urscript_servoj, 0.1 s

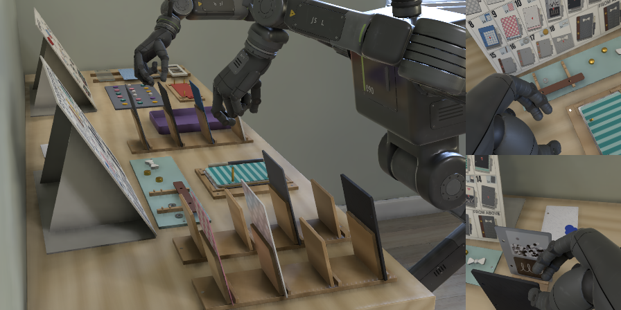R joints 123 75 -110 89 -59 57 -154, 534 -356 153, -11 64 -76, 98 -5 -18, 16, tips 15 32 125, 24 64 125, 7 63 125, -10 40 66, -21 39 59. L joints 122 49 -94 113 98 -74 75, 458 118 185, -29 -34 -90, -95 -1 31, 34, tips 15 -22 124, 24 -71 125, 6 -71 125, -10 -40 66, -21 -39 60. Torso joints 190. Base. Camera 825 1295 531, -27 -90 -33, -96 29 0
servoj([2.1488, 1.3082, -1.9184, 1.5533, -1.0318, 0.9863, -2.6842]) # right
rq_move(212) # right
set_thumb([0.015, 0.032, 0.125]) # right
set_index([0.024, 0.064, 0.125]) # right
set_middle([0.007, 0.063, 0.125]) # right
set_ring([-0.010, 0.040, 0.066]) # right
set_little([-0.021, 0.039, 0.059]) # right
servoj([2.1333, 0.8609, -1.6367, 1.9646, 1.7120, -1.2954, 1.3084]) # left
rq_move(165) # left
set_thumb([0.015, -0.022, 0.124]) # left
set_index([0.024, -0.071, 0.125]) # left
set_middle([0.006, -0.071, 0.125]) # left
set_ring([-0.010, -0.040, 0.066]) # left
set_little([-0.021, -0.039, 0.060]) # left
set_torso([0.190])
set_base([0.000, 0.000, 0.0000])

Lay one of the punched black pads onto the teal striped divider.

servoj([2.1261, 1.3136, -1.9266, 1.6000, -1.0545, 0.9377, -2.6565]) # right
rq_move(235) # right
set_thumb([0.015, 0.037, 0.125]) # right
set_index([0.024, 0.059, 0.125]) # right
set_middle([0.007, 0.058, 0.125]) # right
set_little([-0.021, 0.039, 0.060]) # right
set_base([0.000, 0.000, -0.0002])
